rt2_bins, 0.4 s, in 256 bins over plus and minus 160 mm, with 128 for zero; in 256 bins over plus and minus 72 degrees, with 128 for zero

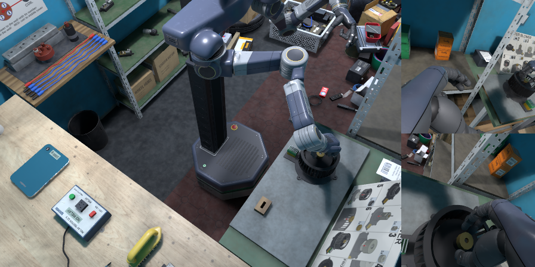R 561 -203 1025, 0 0 -100, 46 89 0, 33, tips 15 22 125, 24 70 125, 6 70 125, -10 41 66, -21 40 59. L 403 247 1156, -2 -82 -57, -100 2 1, 80, tips 15 1 125, 24 -94 125, 6 -94 125, -10 -40 66, -21 -39 59. Base. Camera 635 -886 2060, -40 41 -82, 80 59 -10

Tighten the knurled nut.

0 128 128 127 129 128 198 168 128 128 128 128 128 128 128 128 128 128 128 128 128 128 128 128 128 128 128 128 128 42 128 128 128 128 128 128 128 128 128 128 128 128 128 128 128 128 128 128
